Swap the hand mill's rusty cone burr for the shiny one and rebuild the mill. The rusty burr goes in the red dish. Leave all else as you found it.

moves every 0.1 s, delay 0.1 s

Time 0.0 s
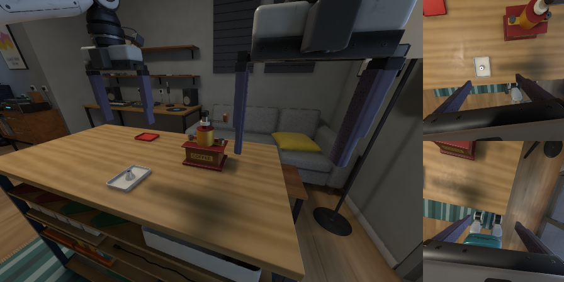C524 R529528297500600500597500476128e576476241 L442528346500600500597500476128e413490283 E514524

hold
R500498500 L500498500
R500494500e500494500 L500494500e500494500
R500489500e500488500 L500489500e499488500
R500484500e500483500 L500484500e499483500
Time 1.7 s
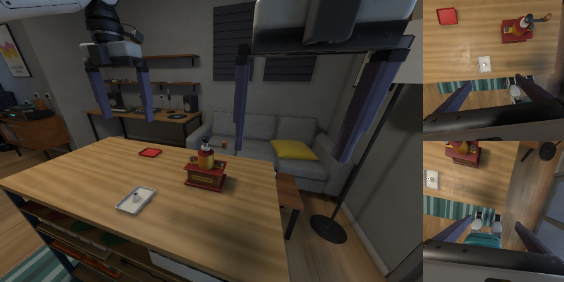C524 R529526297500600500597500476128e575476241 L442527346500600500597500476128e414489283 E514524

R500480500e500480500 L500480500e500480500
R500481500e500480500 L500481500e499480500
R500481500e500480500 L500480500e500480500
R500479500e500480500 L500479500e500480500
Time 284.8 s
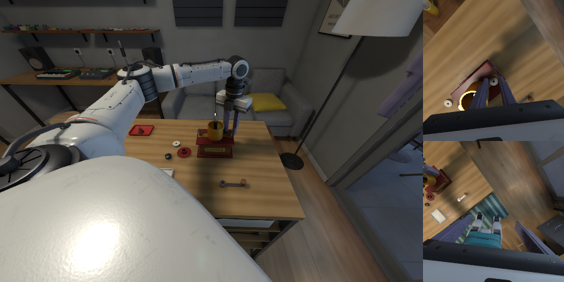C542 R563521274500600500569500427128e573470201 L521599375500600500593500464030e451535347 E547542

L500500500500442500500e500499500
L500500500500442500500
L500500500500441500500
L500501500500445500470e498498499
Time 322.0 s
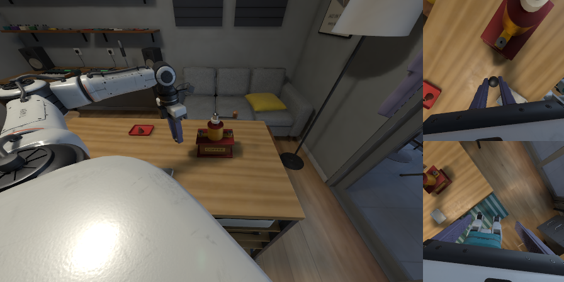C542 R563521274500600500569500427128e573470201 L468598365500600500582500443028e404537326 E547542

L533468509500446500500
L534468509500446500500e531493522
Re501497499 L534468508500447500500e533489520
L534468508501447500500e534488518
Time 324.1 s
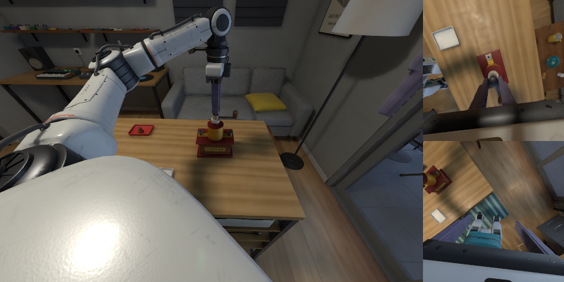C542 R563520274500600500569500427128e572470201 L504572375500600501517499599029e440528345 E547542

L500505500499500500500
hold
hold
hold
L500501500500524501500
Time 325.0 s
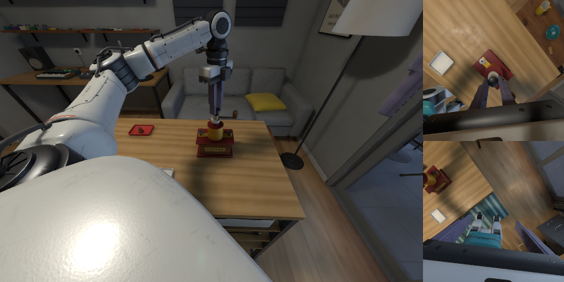C542 R563521274500600500569500427128e573470201 L504573375500600500576500565028e440529345 E547542

L500501500500558500500
L500501500500558500500
L500501500500558501500e501499500
L500501500500558501500
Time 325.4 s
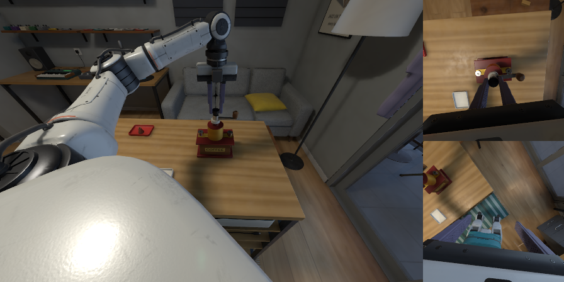C542 R563521274500600500569500427128e573470201 L504573375500600500599500484028e440529345 E547542

L500501500500558500500
L500501500500559500500
L500501500500559501500e499498499
L500501500500558500500
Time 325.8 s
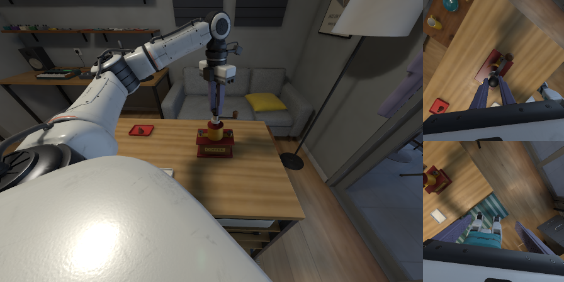C542 R563521274500600500569500427128e573470201 L504573375500600500550500413028e440529345 E547542

L500501500500558500500
L500501500500558500500
L500501500500558500500
L500501500501558500500e499500500
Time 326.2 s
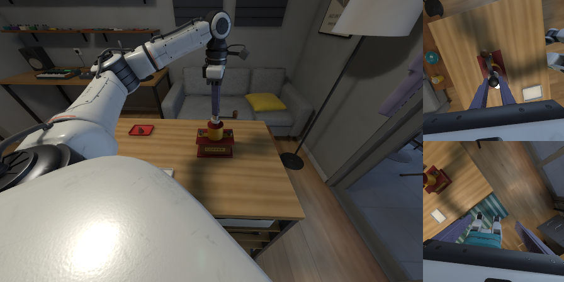C542 R563520274500600500569500428128e572470201 L504573375500600500465500406028e440530345 E547542

L500501500500558500500
L500501500500558500500
L500501500500559500500e498499499
L500501500500559500500
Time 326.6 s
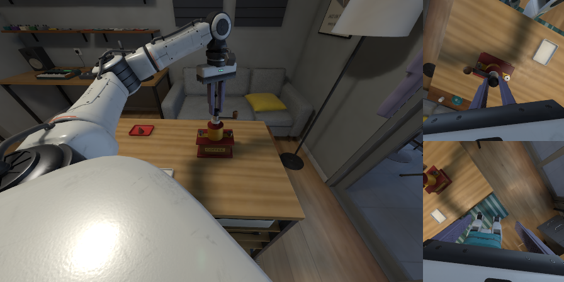C542 R563521274500600500569500427128e573470201 L504573375500600500406500467028e440530345 E547542

L500501500500558500500
L500501500500558500500
L500501500500554500510
L501501500500534500507
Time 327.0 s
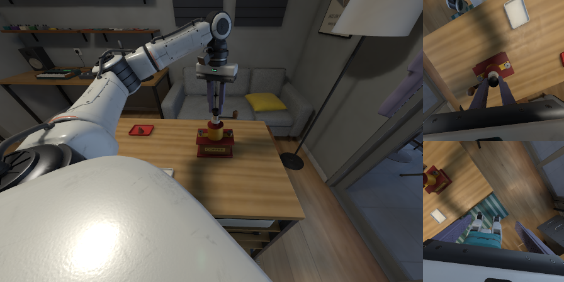C542 R563521274500600500569500427128e573470201 L504573375500600500414500551028e440530345 E547542

L501501500500512500500
hold
L500500500500496500500
L500499500500475500500e498496499
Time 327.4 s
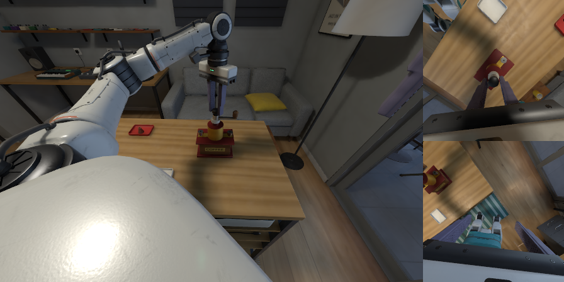C542 R563521274500600500569500427128e573470201 L505573375500600500426500567035e440531345 E547542

L500498500500453500500
L499499500500443500500
L500500500500441500500
L500500501500440500500e498498499
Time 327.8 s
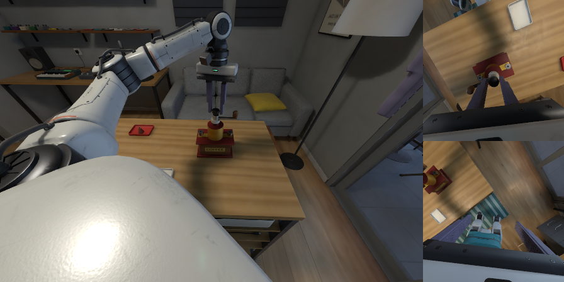C542 R563521274500600500569500427128e573470201 L504573375500600500400500504035e440530345 E547542

L500500500500441500500
L500500500500441500500
L500500500500441500500
L500500500500441500500
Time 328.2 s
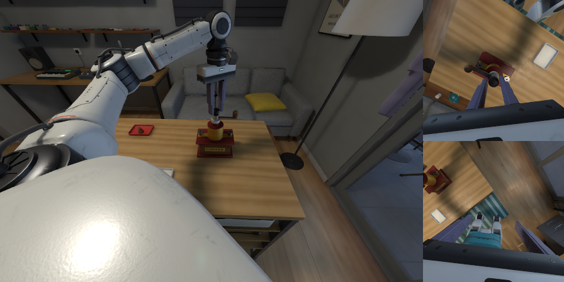C542 R563520274500600500569500427128e573470201 L504573375500600500434500425035e440530345 E547542

L500500500500441500500e500498500
L500500500500441500500
L500500500500440500500
L500500500500440500500e500499500
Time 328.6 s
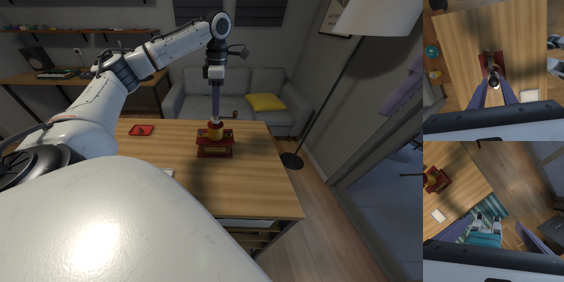C542 R563521274500600500569500427128e572470201 L505573375500600500518500402035e440530345 E547542

L500500500500441500500
L500500500500441500500
L499500500499441500500e501497500
L500500500499441500500
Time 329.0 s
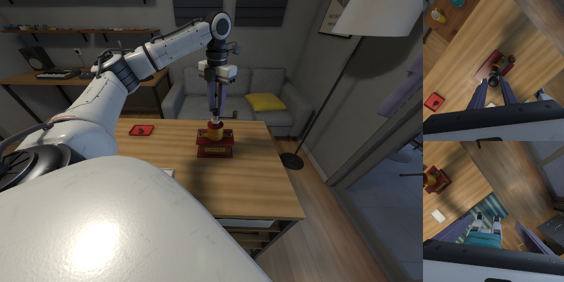C542 R563521274500600500569500427128e573470201 L504573375500600500588500453035e440529345 E547542

L500500500500441500500
L500500500500441500500
L500500500500441500500e500498500
L500500500500441500500
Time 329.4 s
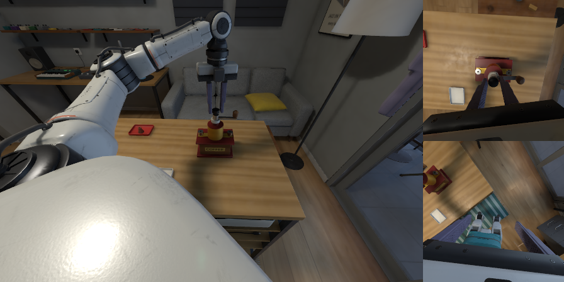C542 R563520274500600500569500428128e572470201 L504573375500600500592500539035e440529345 E547542

L500500500500441500500
L500500500500441500500
L500500500500445500465e498498499
L500500500500466500500
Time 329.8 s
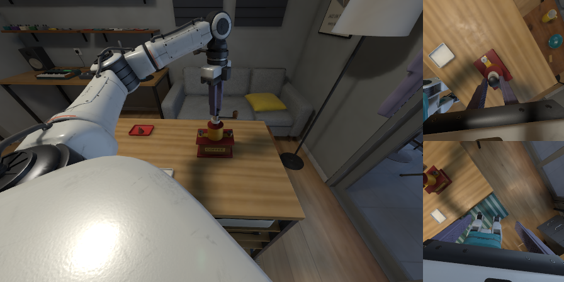C542 R563521274500600500569500427128e573470201 L504573375500600500528500596035e440528345 E547542

L500500500500488500500
hold
hold
hold
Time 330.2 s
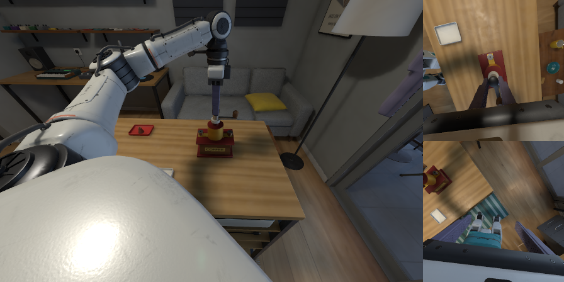C542 R563520274500600500569500427128e573470201 L504573375500600500508500600029e440528345 E547542

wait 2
L500500500500525500500
L500500500500550500500
L500500500500558500500
L500500500500559500500e500499500
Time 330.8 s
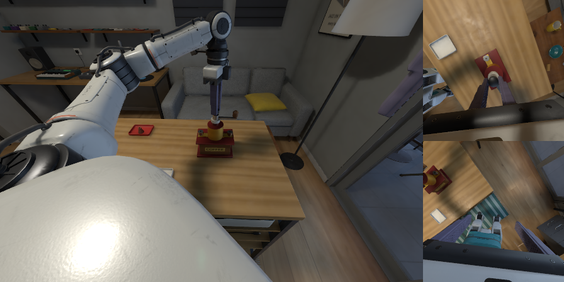C542 R563520274500600500569500427128e572470201 L504573375500600500553500585029e440529345 E547542

L500500500500559500500
L500500500500559500500
L500500500500559500500
L500500500500559500500e500499500
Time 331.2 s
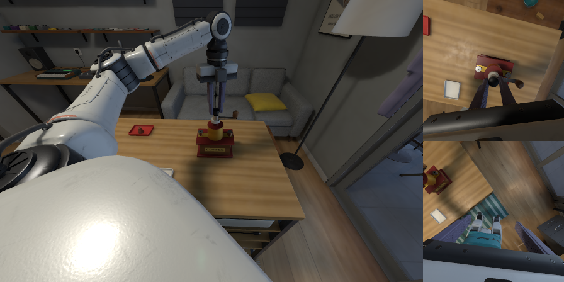C542 R563521274500600500569500427128e573470201 L504573375500600500599500512029e440529345 E547542

L500500500500559500500
L500500500500559500500
L500500500500560500500
L500500500500560500500e500498500
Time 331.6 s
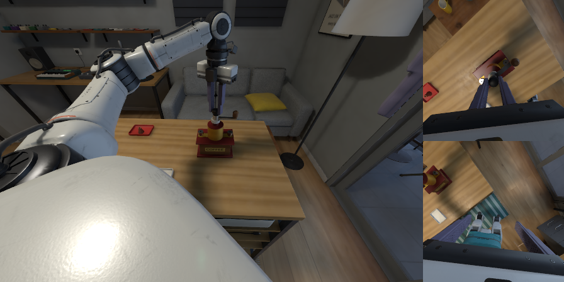C542 R563521274500600500569500427128e573470201 L504573375500600500572500430029e440530345 E547542

L500500500500559500500
L500500500500559500500
L500500500500559500500
L500500500500559500500e500500500
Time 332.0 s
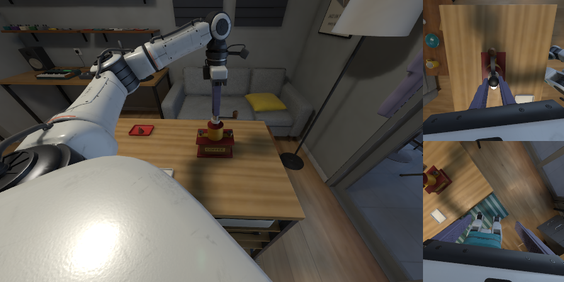C542 R563521274500600500569500427128e573470201 L504573375500600500490500401029e440530345 E547542

L500500500500559500500
L500500500500559500500
L500501500500559500500e500500500
L500501500500560500500
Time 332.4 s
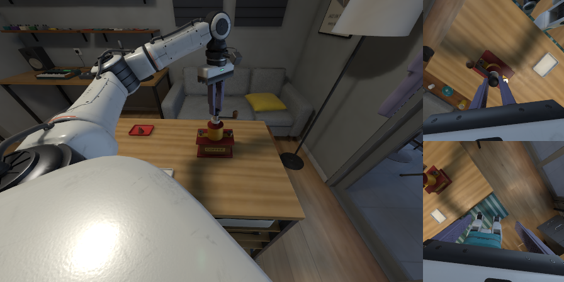C542 R563521274500600500569500427128e573470201 L504573375500600500416500445029e440530345 E547542

L500501500500560500500
L500501500500559500500e500499500
L500501500500559500500
L500501500500555500510
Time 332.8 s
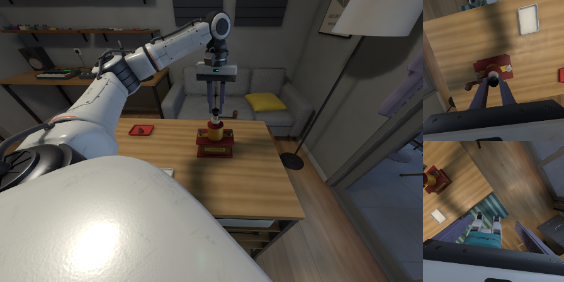C542 R563521274500600500569500428128e573470201 L504573375500600500405500531029e440530345 E547542

L500500500500534500506
L500500500500512500500
hold
L500500500500496500500
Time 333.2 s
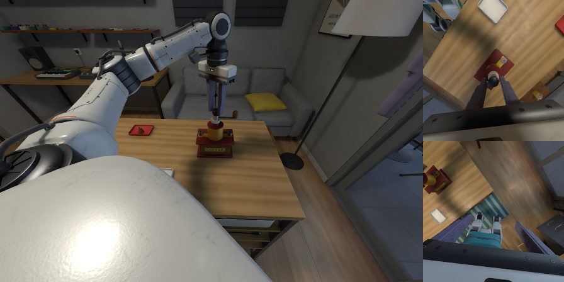C542 R563521274500600500569500427128e573470201 L504573375500600500426500567035e440530345 E547542

L500500500500475500500
L500500500500453500500e500498500
L500500500500443500500
L500500500500441500500
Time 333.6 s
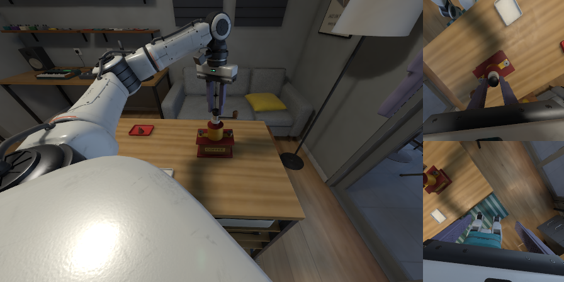C542 R563521274500600500569500427128e573470201 L504573375500600500403500526035e440530345 E547542

L500500500500441500500e500498500
L500500500500441500500
L500500500500441500500
L500500500500440500500
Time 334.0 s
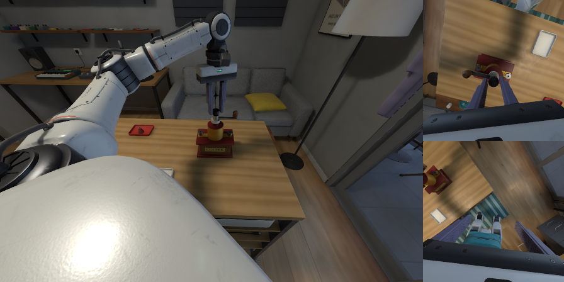C542 R563521274500600500569500427128e573470201 L504573375501600500419500441035e440530345 E547542

L500500500500440500500e501496500
L500500500500441500500
L500500501500441500500
L500500500499441500500
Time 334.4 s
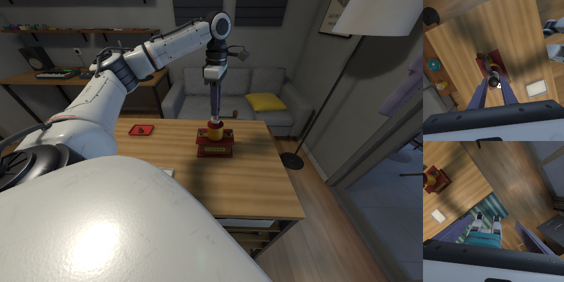C542 R563520274500600500569500427128e572470201 L504573375500600501496501400035e439529345 E547542

L500500500499441500500
L500500500500441500500e500498500
L500500500500441500500
L500500500500441500500
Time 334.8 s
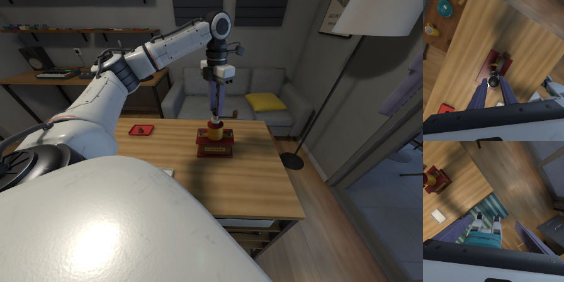C542 R563520274500600500569500428128e572470201 L504573375500600500575500434035e440529345 E547542

L500501500500441500500
L500500500500441500500e500498500
L500499500500441500500
L500499500500441500500
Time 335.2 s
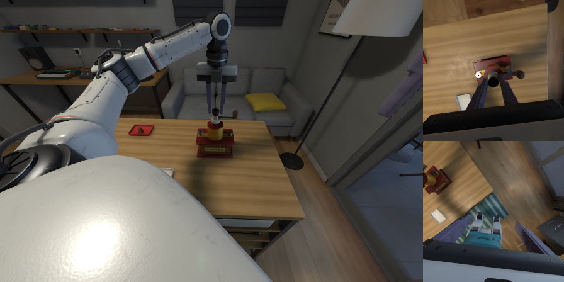C542 R563521274500600500569500427128e573470201 L504574375500600500598500518035e440529345 E547542

L500501500500441500500e498498499
L500500500500441500500
L500500499500441500500
L500500499500445500465
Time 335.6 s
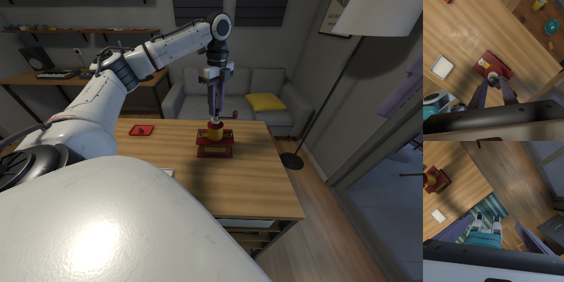C542 R563521274500600500569500427128e573470201 L504574375499600500548500588035e440529345 E547542

L500500500500465500500
hold
hold
hold
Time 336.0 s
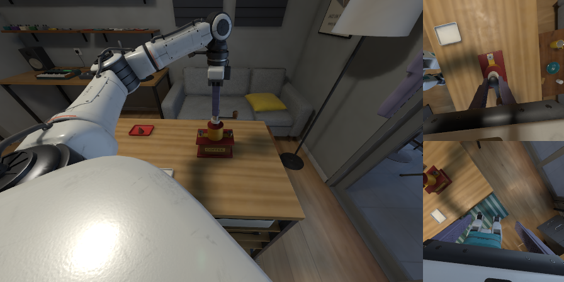C542 R563521274500600500569500427128e573470201 L504574375499600500508500600029e440529345 E547542

hold
L500500500500525500500
L500500500500550500500e498498499
L500500500500558500500
L500500500500558500500
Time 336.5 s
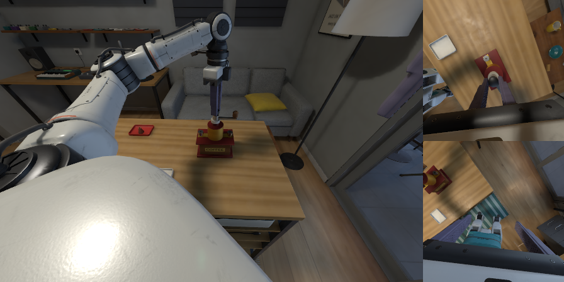C542 R563521274500600500569500427128e573470201 L504573375499600500553500585029e440528345 E547542

L500500500500559500500
L500500500500560500500
L500500500500559500500e500498500
L500500500499559500500
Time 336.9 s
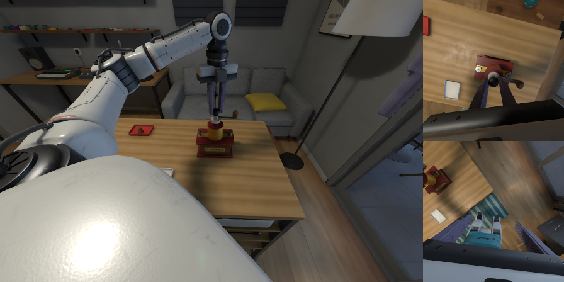C542 R563521274500600500569500427128e573470201 L504573375500600501599500512029e440529345 E547542

L500500500499559500500
L500500500500559500500
L500500500500559500500e500499500
L500500500500560500500
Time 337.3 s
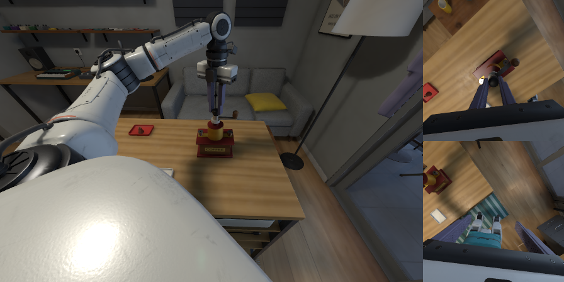C542 R563521274500600500569500427128e573470201 L504573375500600500572500430029e440529345 E547542

L500500500500560500500
L500500500500559500500
L500500500500559500500e500499500
L500500500500559500500
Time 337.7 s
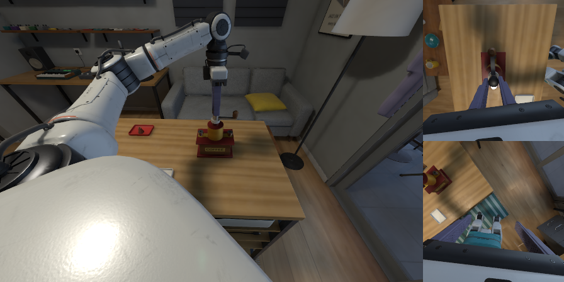C542 R563521274500600500569500427128e573470201 L504574375500600500490500400029e440530345 E547542

L500500500500559500500
L500500500500559500500
L500500500500559500500e500499500
L500500500500559500500
